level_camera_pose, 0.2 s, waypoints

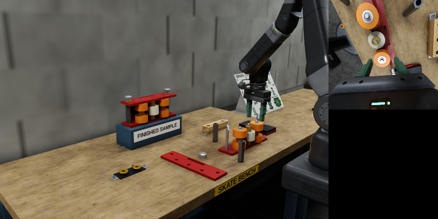R 392 382 1271, 0 100 0, -52 0 86, 62. Base. Camera 504, 0 26 96, 100 1 0
R598596568500600500448500586062 B500500500

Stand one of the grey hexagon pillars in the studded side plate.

R590591568500600500440500580043
